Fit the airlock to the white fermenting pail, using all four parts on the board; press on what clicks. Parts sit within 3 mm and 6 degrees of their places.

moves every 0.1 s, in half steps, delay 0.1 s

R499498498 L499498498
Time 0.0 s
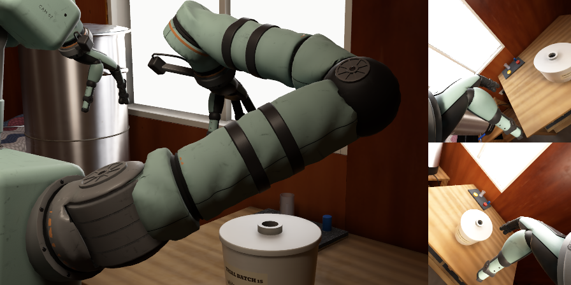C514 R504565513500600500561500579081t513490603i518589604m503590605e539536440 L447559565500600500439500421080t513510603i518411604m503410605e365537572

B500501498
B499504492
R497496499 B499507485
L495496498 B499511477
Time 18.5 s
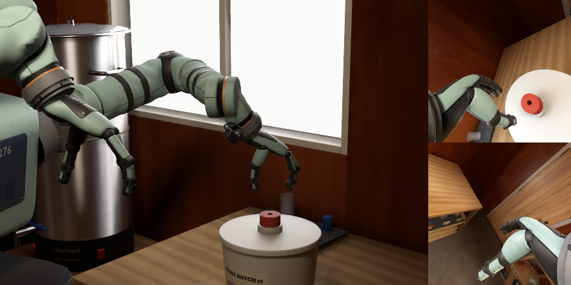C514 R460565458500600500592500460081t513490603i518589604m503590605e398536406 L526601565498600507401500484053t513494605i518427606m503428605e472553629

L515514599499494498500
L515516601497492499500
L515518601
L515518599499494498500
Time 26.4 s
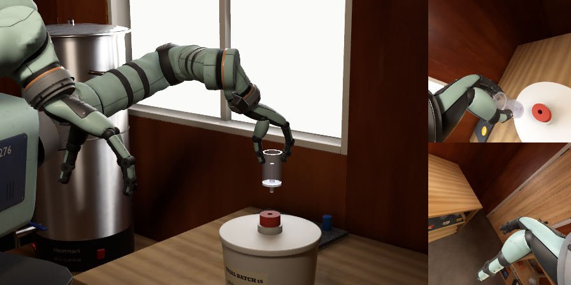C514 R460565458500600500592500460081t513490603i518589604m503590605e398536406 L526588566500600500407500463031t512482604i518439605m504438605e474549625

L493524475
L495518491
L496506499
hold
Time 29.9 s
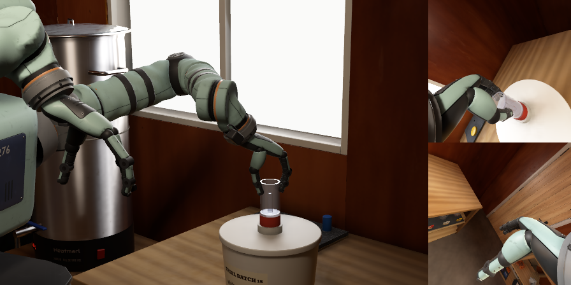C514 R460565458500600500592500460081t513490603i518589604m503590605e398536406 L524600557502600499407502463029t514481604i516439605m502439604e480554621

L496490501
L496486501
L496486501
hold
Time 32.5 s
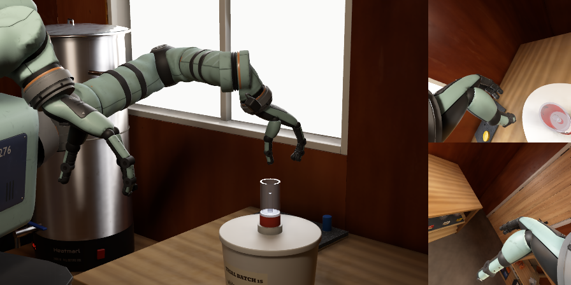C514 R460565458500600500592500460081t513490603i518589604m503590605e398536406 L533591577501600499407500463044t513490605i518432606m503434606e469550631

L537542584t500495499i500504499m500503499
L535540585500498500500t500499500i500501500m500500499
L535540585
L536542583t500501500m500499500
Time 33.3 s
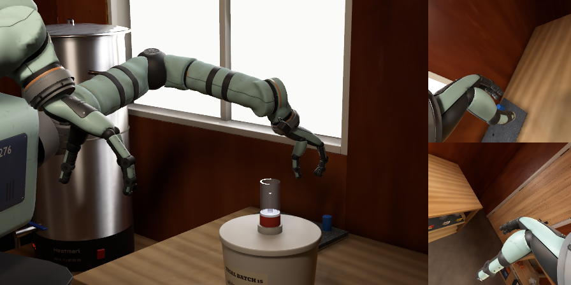C514 R460565458500600500592500460081t513490603i518589604m503590605e398536406 L551610615500600500407500462038t513486604i517436606m503435605e462553638

L538544582
L536542581
L534548577e533536480
L532554571
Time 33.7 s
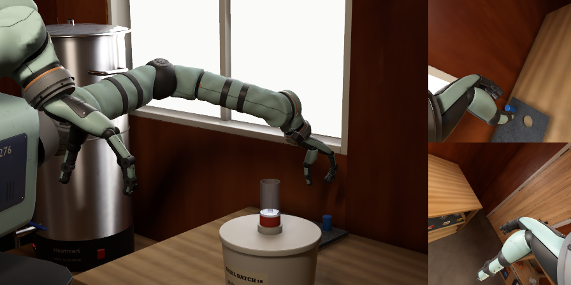C514 R460565458500600500592500460081t513490603i518589604m503590605e398536406 L559619632499600500407499462038t513486604i517436606m503435605e466559636

L527558558
L519564542
L511554524
L503538509
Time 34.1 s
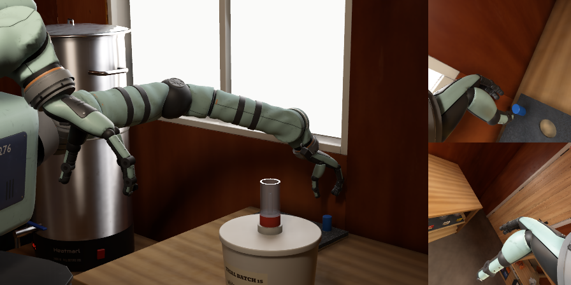C514 R460565458500600500592500460081t513490603i518589604m503590605e398536406 L566632647500600499407499463038t513486604i517436606m503435605e474570630

L500520500
hold
hold
hold
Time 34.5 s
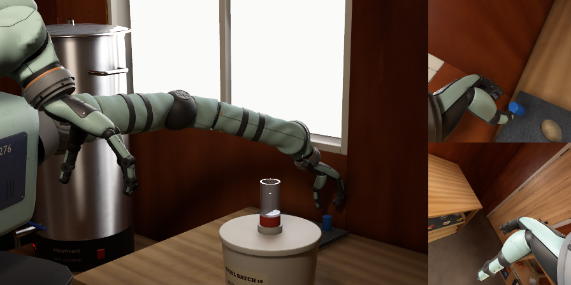C514 R460565458500600500592500460081t513490603i518589604m503590605e398536406 L567640649500600500407500462038t513486604i517436606m503435605e476575628

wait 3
L497494497
hold
hold
L495516498t500498500i500502500m500501500
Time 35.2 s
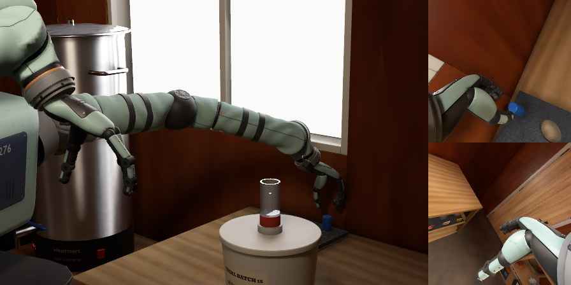C514 R460565458500600500592500460081t513490603i518589604m503590605e398536406 L568640649500600500407500462038t513486604i517436606m503435605e476575628

L497534497t500496499i500503499
L497536499t501484497i500510498m500505499
L497532499t500498500i500502500m501500500
L497516497t500490498i500507499m500504499
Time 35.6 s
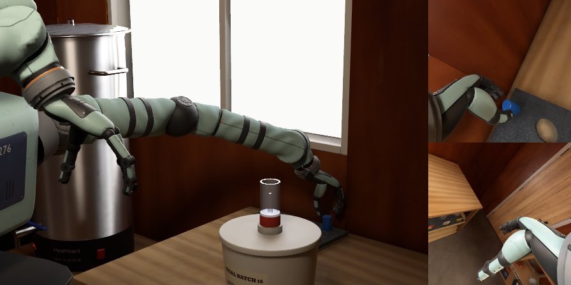C514 R460565458500600500592500460081t513490603i518589604m503590605e398536406 L567646649500600500407500462029t513480604i517440605m503437605e477579626

Lt499506502i500496501m500500501
hold
Lt500507501
Lt500498500i500503500m500502500
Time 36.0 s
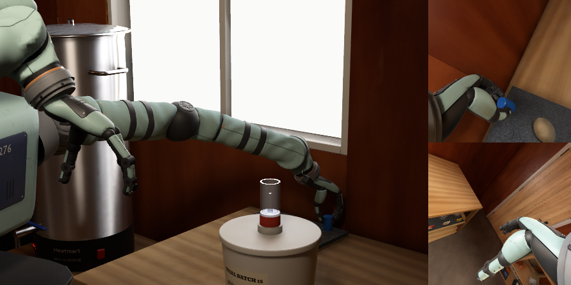C514 R460565458500600500592500460081t513490603i518589604m503590605e398535406 L567649649500600500407500462028t513480604i517440605m503439605e477581626

L497496499t500494500i500505500m500505500
L498496501i500505500m500505500
Lt500495500i500505500m500505500
L497494499t500496500i500505500m500505500
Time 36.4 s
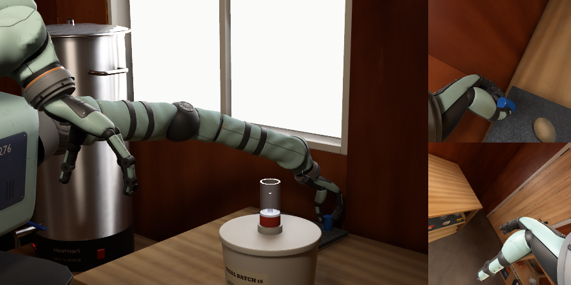C514 R460565458500600500592500460081t513490603i518589604m503590605e398536406 L568649649500600500407500462021t513477605i517443605m503442605e477581625

L497484497t500499500i500501500m500505500
L496470495i500502500m500501500
L490452484t500494498i500504499
L483436472t501489497i500507498m500501499
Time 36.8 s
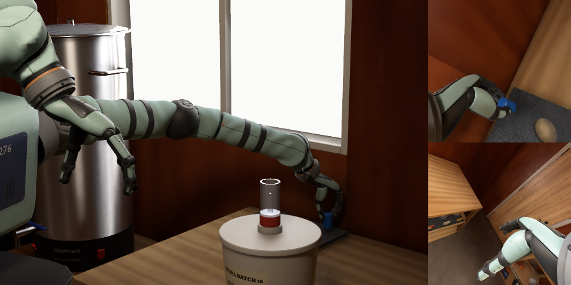C514 R460565458500600500592500460081t513490603i518589604m503590605e398536406 L568647649500600500407500462018t513477605i518445606m503446606e477579626

L473428455i500506498m500503498
L466428436i500507498
L462432424t501490497
L460436419t501489497i499507498
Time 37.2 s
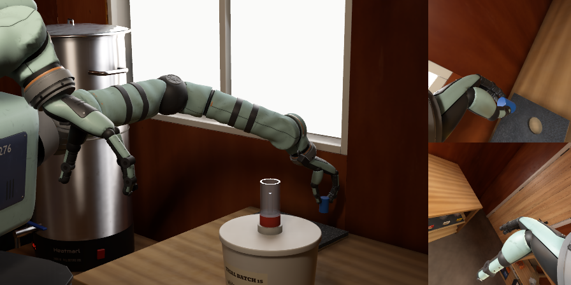C514 R460565458500600500592500460081t513490603i518589604m503590605e398535406 L563632639501600500407501462016t513475604i518447605m503446605e470565634

L459438417
L459438417m501504499
L459440417
L459438417
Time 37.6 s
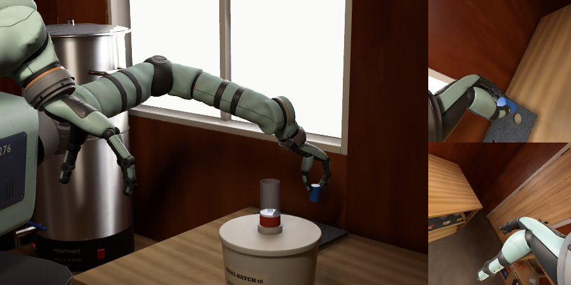C514 R460565458500600500592500460081t513490603i518589604m503590605e398536406 L554619621501600500407501462016t513475604i518446605m503446605e464556637

L459438417
L459438417
L459438415
L459440415
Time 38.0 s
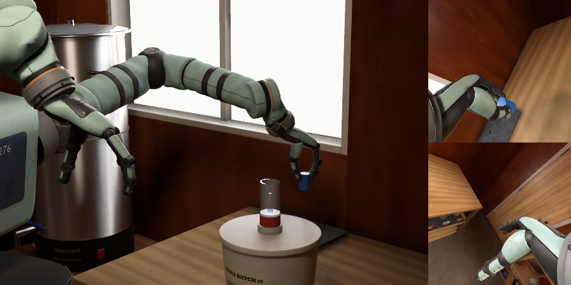C514 R460565458500600500592500460081t513490603i518589604m503590605e398535406 L546606603501600500407501462016t513475604i518446605m504446605e462552637

L459440417
L459438417e525488476
L459438417e531488469
L459440417
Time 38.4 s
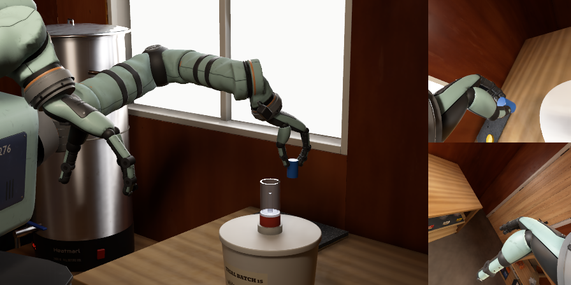C514 R460565458500600500592500460081t513490603i518589604m503590605e398536406 L537594585501600500407501462016t513475604i518446605m504446605e466550634

L459444415
L459452415
L462474424
L469498439
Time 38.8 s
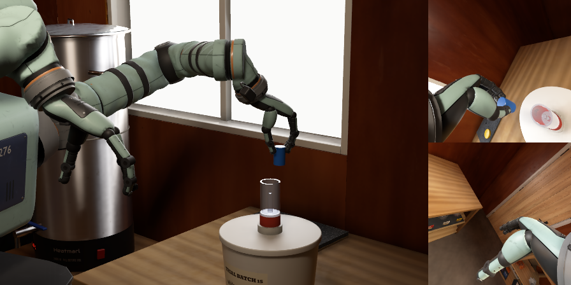C514 R460565458500600500592500460081t513490603i518589604m503590605e398536406 L529582567501600500407501462016t513475604i518446605m504446605e474548625

L480514463
L489522483
L494514494
hold
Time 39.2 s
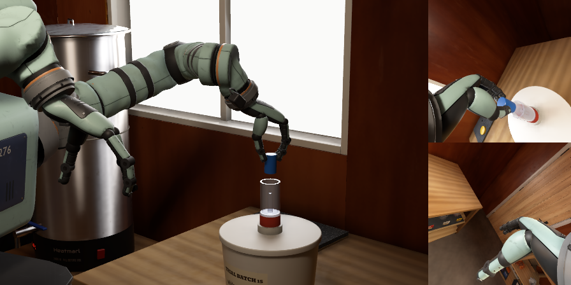C514 R460565458500600500592500460081t513490603i518589604m503590605e398536406 L524585558500600500407500462016t513475604i518446605m504446605e478547620

hold
hold
hold
hold
L499498503
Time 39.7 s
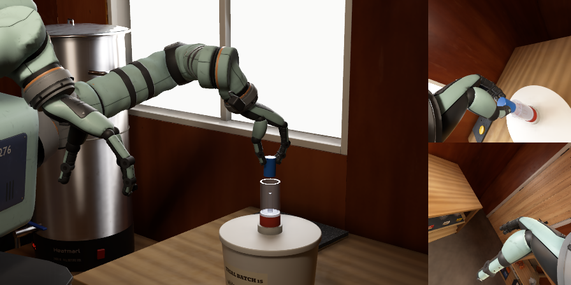C514 R460565458500600500592500460081t513490603i518589604m503590605e398536406 L524586557500600500407500462016t513475604i518446605m504446605e478548620

hold
hold
hold
L496516499499500498500
L495534498499500496500
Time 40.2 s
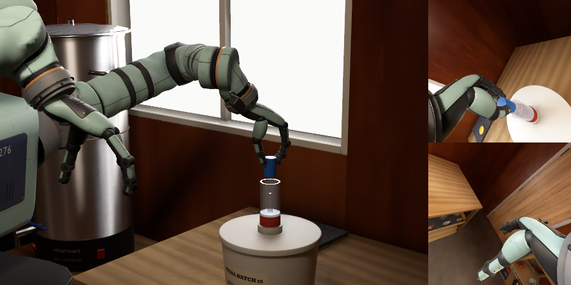C514 R460565458500600500592500460081t513490603i518589604m503590605e398536406 L524586558500600500407500462016t513475604i518446605m504446605e478548620

L496534499499500496500
L496524501
L496510501
hold
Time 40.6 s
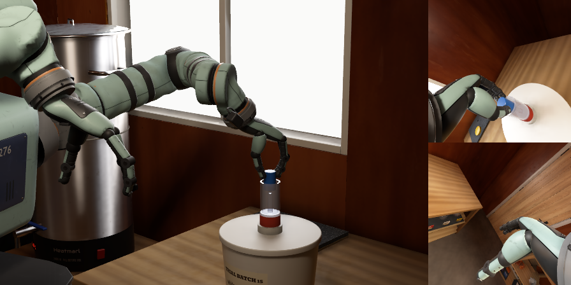C514 R460565458500600500592500460081t513490603i518589604m503590605e398536406 L524593558502600499407502462016t513475604i518446605m504446605e478550621

hold
Lt501492498i500506498m500503499
Lt500497500i500502500m500501500
Lt500501500i500499500m500499500
Lt500501500i500499500
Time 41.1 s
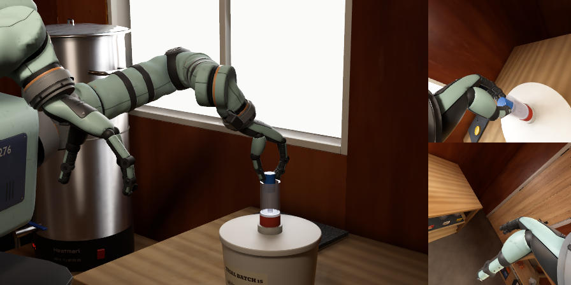C514 R460565458500600500592500460081t513490603i518589604m503590605e398536406 L524594558502600499407502462017t513475605i518446605m504446605e478551621

Lt500502500i500498500m500498500
Lt500502500i500497500m500497500
Lt500505500i500494500m500495500
hold
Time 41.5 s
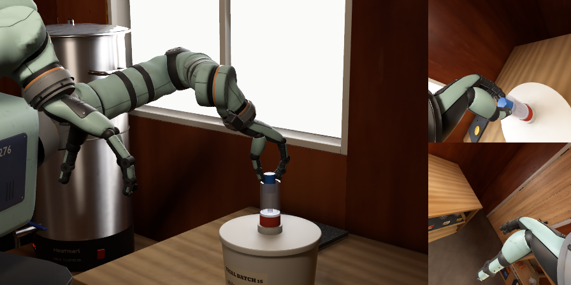C514 R460565458500600500592500460081t513490603i518589604m503590605e398536406 L524594558502600499407502462020t512477605i518444606m504444605e478551621

Li500497500
hold
hold
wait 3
L515494507501500502500t500504500i500496500m500496500
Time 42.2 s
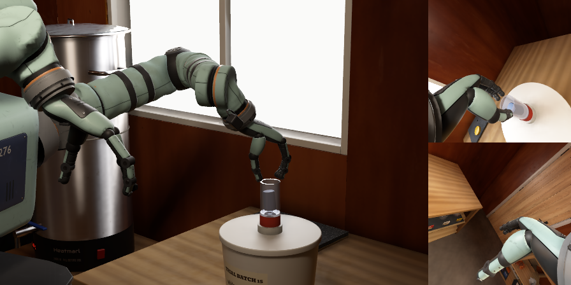C514 R460565458500600500592500460081t513490603i518589604m503590605e398536406 L524594558502600499407502462030t512482605i518439606m504439605e478551621

L536492517501500504500t500510500i500490500m500490500
L544492520501500504500t500515500i500486500m500485500
L541496519t500518500i500483500m500483500
L529502515t500518499i500483499m500483500
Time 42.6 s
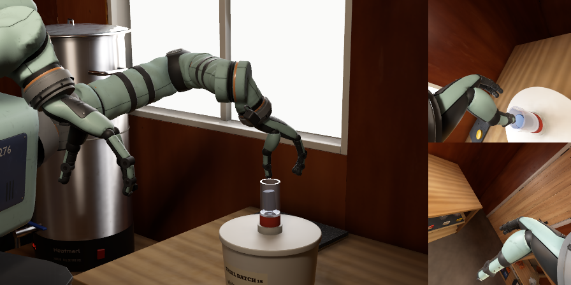C514 R460565458500600500592500460081t513490603i518589604m503590605e398536406 L532593561499600500407499462053t512493605i518427606m504427606e479551621

L517506511m500488500
L506514504
L500522500
L497522499
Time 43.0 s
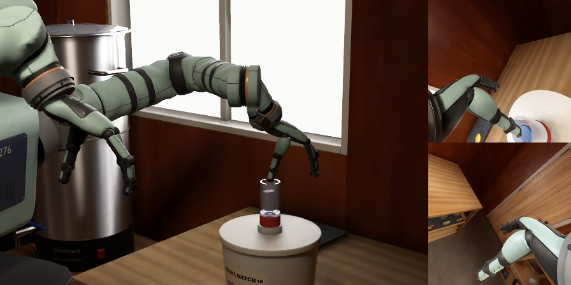C514 R460565458500600500592500460081t513490603i518589604m503590605e398536406 L535596563499600500407499462080t512508604i518413605m504413606e479553621

L496516501
L496510501
L497504499
L497500499
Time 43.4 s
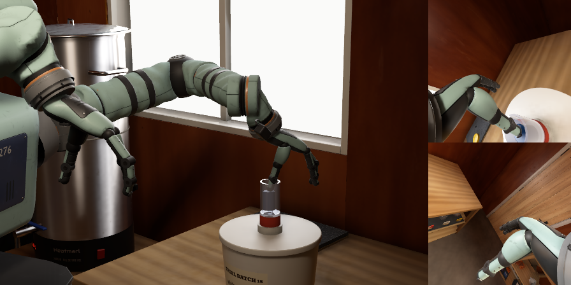C514 R460565458500600500592500460081t513490603i518589604m503590605e398536406 L535600563500600500407500462080t512508604i518413605m504413606e479555621

hold
L499498498t501501500
hold
L501498496
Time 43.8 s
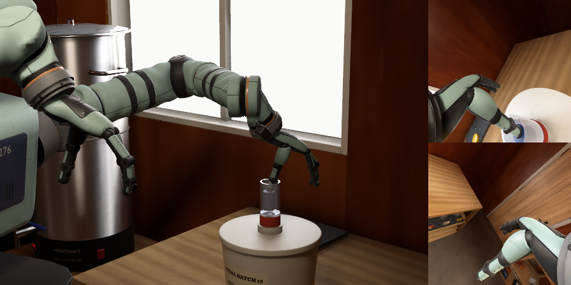C514 R460565458500600500592500460081t513490603i518589604m503590605e398536406 L536600563500600500407499462080t512509604i518413605m504413606e480555621

L501498496
hold
L499494498t501499501
L497482499
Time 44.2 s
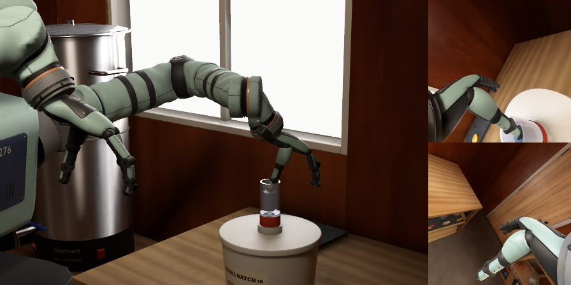C514 R460565458500600500592500460081t513490603i518589604m503590605e398536406 L536600562499600500407499462080t512510603i518413605m504413606e480555621

L497472499
L498468501
L496468501
L497478499
